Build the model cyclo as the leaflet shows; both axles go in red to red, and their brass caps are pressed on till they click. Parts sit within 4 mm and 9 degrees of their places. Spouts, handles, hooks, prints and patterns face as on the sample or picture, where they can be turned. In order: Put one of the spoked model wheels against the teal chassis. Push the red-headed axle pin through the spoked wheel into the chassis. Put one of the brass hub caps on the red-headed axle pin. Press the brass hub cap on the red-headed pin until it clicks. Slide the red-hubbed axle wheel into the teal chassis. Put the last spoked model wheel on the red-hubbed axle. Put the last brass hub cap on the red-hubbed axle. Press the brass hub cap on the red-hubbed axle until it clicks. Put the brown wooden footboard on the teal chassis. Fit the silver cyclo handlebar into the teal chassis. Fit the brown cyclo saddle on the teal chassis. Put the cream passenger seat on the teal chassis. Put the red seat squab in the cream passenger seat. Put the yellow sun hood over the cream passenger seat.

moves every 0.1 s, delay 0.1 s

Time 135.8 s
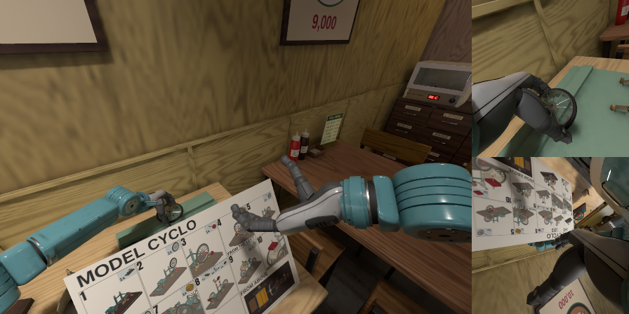C531 R514557319447503585432559456096t515484621i521610622m504610623e622544267 L441637378535594507515502401090t515511623i521404625m504407625e402581283 E505531

Lt502477505i499518501
Lt502476504m501505500
Li499519501
L500499500
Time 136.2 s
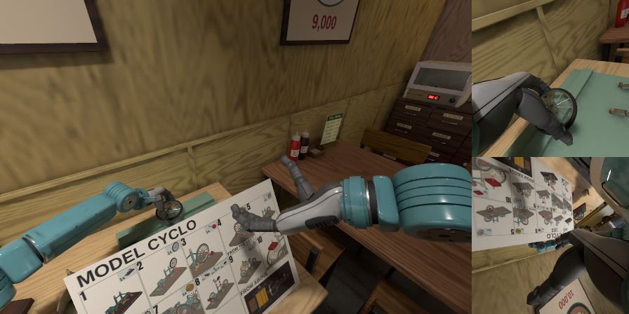C531 R514557319447503585432559456096t515484621i521610622m504610623e622544267 L441635378534594507515502401091t515511623i521403625m504407625e401580283 E505531

L500495500500497500500t500477504
L500490500500494500500
L501484499499489500500
L501477499500485500500
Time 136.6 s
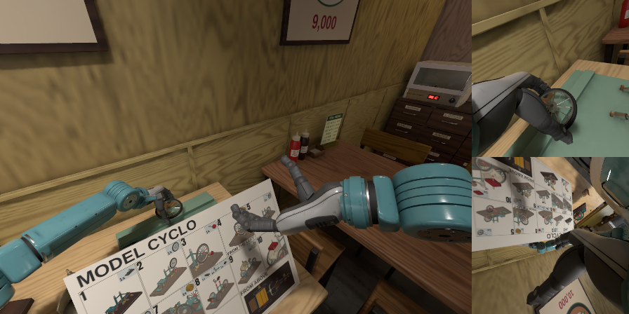C531 R514557319447503585432559456096t515484621i521610622m504610623e622544267 L441632378534594509519502402090t515511623i521403625m504407625e401580283 E505531

L500473499500483500500
L500472499500482500500
L500471500500482500500
L501472499500482500500e505492508
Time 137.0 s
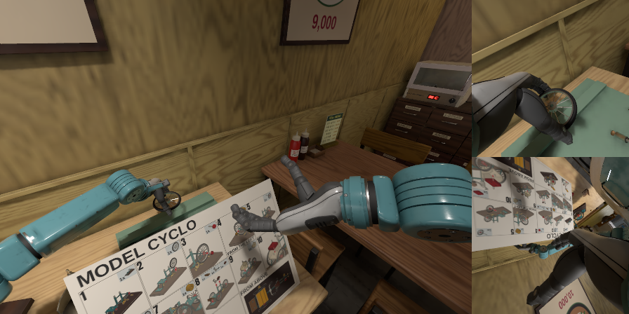C531 R514557319447503585432559456096t515484621i521610622m504610623e622544267 L441622378531594516542502409090t515511623i521403625m504407625e400579283 E505531

L501472499500483500500
L501475499500484500500
L501482500500488500500
L501488500500493500500
